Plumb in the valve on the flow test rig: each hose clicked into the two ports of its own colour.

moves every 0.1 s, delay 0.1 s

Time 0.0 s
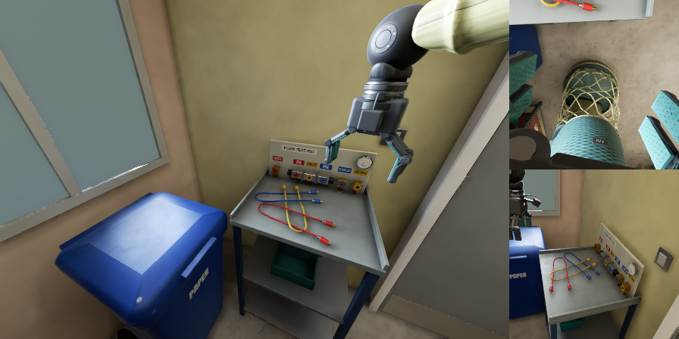C527 R559541332500600500574500433112e606470222 E543528

hold
B502500504
B507500516
B513500531
R500501503 B519501545
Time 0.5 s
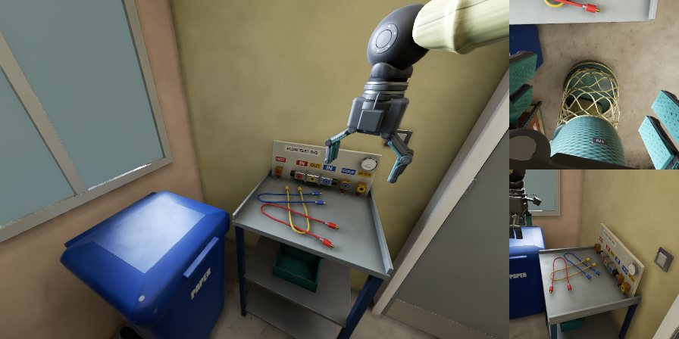C527 R559541332500600501574500433112e607470222 E543528

R499501503 B525501557
B529502564
B531502570
R499500501 B531502571
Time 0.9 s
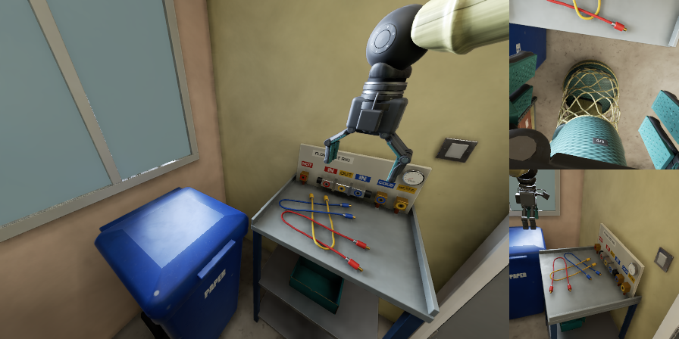C527 R558541332500600501574500433112e605470218 E543528

B530502569
B528502564
B525501555
B519501542
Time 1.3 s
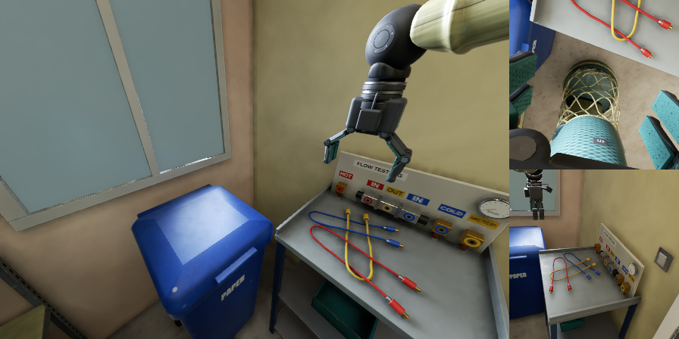C527 R558541332500600500574500433112e605470219 E543528

R500499498 B513501529
B506500514
R500499498
hold
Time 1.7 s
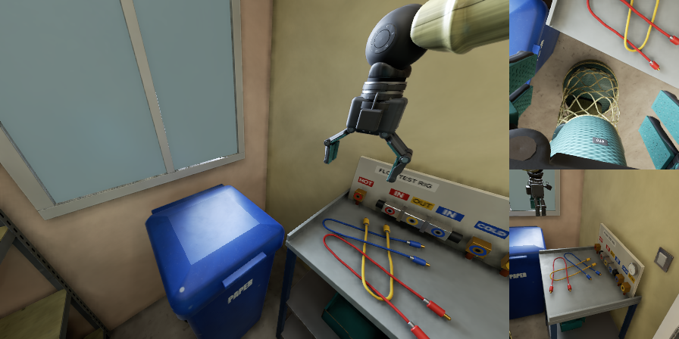C527 R558541332500600500574500433112e606470222 E543528

hold
hold
hold
hold
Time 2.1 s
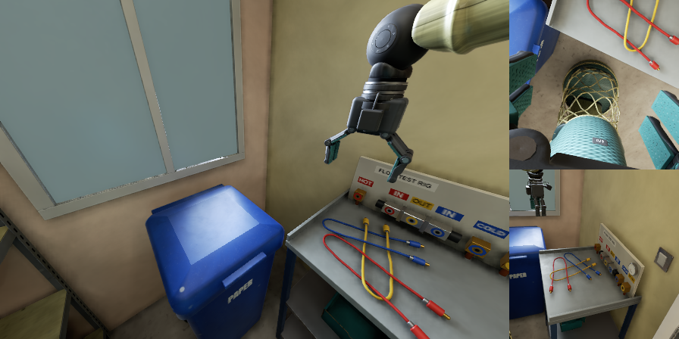C527 R559541332500600500574500433112e606470222 E543528

hold
R500500500
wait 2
E487504
E460511
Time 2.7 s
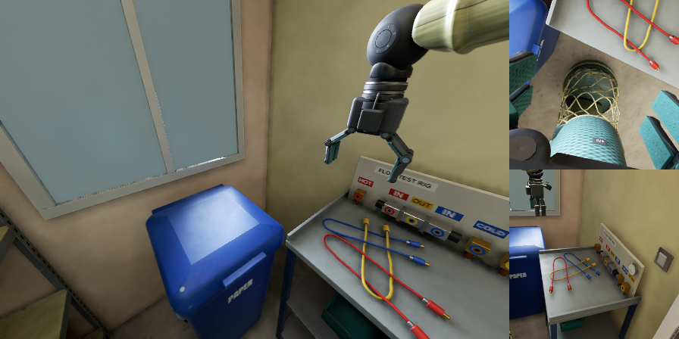C527 R559541332500600501574500433112e606470222 E543528

E426520
E396528
E377533
E374534
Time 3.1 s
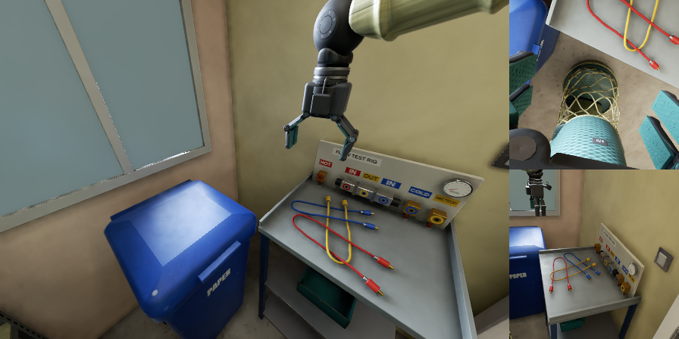C532 R522539345500600501591500459112e602468256 E524532

E389530
E418523
hold
hold
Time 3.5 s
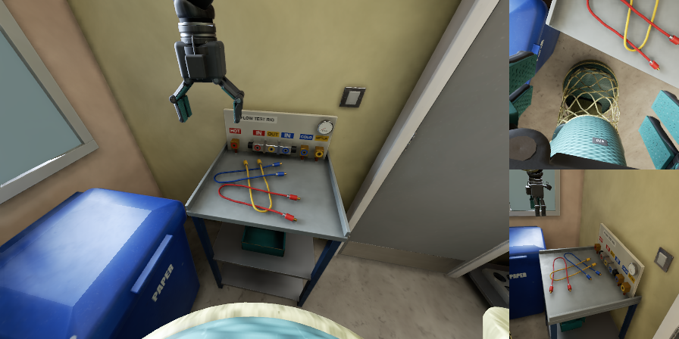C539 R467536342500600501600500504112e578465298 E498540

hold
hold
hold
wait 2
R504506503
